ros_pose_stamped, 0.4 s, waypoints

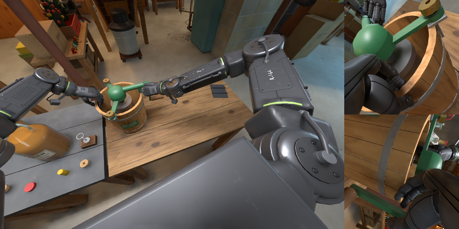R 587 -122 249, 84 -8 -53, 7 100 -3, 25, tips 13 20 105, 20 59 105, 5 55 105, -8 35 50, -18 34 45. L 619 148 228, 0 0 -100, 8 100 0, 6, tips 13 -29 104, 18 -47 105, 5 -48 105, -10 -51 102, -22 -52 91. Base. Camera 119 -33 692, 50 -24 -83, -44 -90 0
right_pose: {position: {x: 0.5866, y: -0.1223, z: 0.2486}, orientation: {x: 0.024, y: 0.874, z: -0.031, w: 0.484}}
right_gripper: {position: 0.0246}
right_thumb: {thumb_x: 0.0129, thumb_y: 0.0197, thumb_z: 0.1048}
right_index: {index_x: 0.0203, index_y: 0.0588, index_z: 0.1052}
right_middle: {middle_x: 0.0050, middle_y: 0.0550, middle_z: 0.1049}
right_ring: {ring_x: -0.0085, ring_y: 0.0346, ring_z: 0.0504}
right_little: {little_x: -0.0183, little_y: 0.0339, little_z: 0.0454}
left_pose: {position: {x: 0.6186, y: 0.1477, z: 0.2284}, orientation: {x: -0.041, y: -0.999, z: -0.001, w: 0.001}}
left_gripper: {position: 0.0061}
left_thumb: {thumb_x: 0.0133, thumb_y: -0.0285, thumb_z: 0.1037}
left_index: {index_x: 0.0176, index_y: -0.0469, index_z: 0.1051}
left_middle: {middle_x: 0.0051, middle_y: -0.0475, middle_z: 0.1054}
left_ring: {ring_x: -0.0103, ring_y: -0.0507, ring_z: 0.1019}
left_little: {little_x: -0.0224, little_y: -0.0519, little_z: 0.0915}
base: {forward: 0.0000, left: 0.0000, turn_left: 0.000}

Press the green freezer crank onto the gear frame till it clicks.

right_pose: {position: {x: 0.5867, y: -0.1215, z: 0.2486}, orientation: {x: 0.023, y: 0.874, z: -0.033, w: 0.485}}
right_gripper: {position: 0.0330}
right_thumb: {thumb_x: 0.0131, thumb_y: 0.0176, thumb_z: 0.1046}
right_index: {index_x: 0.0202, index_y: 0.0606, index_z: 0.1051}
right_middle: {middle_x: 0.0060, middle_y: 0.0660, middle_z: 0.1059}
right_ring: {ring_x: -0.0084, ring_y: 0.0340, ring_z: 0.0553}
right_little: {little_x: -0.0180, little_y: 0.0325, little_z: 0.0495}
left_pose: {position: {x: 0.6190, y: 0.1487, z: 0.2285}, orientation: {x: -0.038, y: -0.999, z: -0.001, w: 0.000}}
left_gripper: {position: 0.0000}
left_thumb: {thumb_x: 0.0156, thumb_y: -0.0635, thumb_z: 0.0838}
left_index: {index_x: 0.0163, index_y: -0.0289, index_z: 0.0962}
left_middle: {middle_x: 0.0044, middle_y: -0.0363, middle_z: 0.0999}
left_ring: {ring_x: -0.0098, ring_y: -0.0450, ring_z: 0.1001}
left_little: {little_x: -0.0219, little_y: -0.0488, little_z: 0.0907}
base: {forward: 0.0001, left: 0.0000, turn_left: 0.000}
